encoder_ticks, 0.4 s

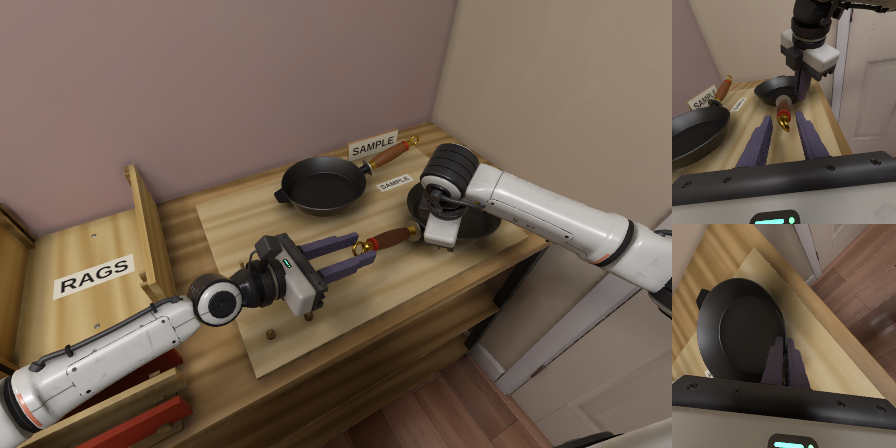R joints 45 47 -52 102 -144 101 168, 506 -360 39, 23 -37 -90, -73 55 -41, 5. L joints 48 21 -78 88 85 -11 145, 493 -164 89, 31 -91 -26, -95 -32 -1, 40. Torso joints 370. Head -16 46. Camera 147 -22 540, 67 -19 -72, -27 -96 0
2560,2583,1453,3208,412,3196,3962,5,2594,2288,1159,3051,3016,1924,3697,40,370,1868,2573

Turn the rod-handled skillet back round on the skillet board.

2561,2582,1456,3202,420,3195,3958,0,2594,2287,1158,3050,3019,1924,3694,0,370,1869,2572
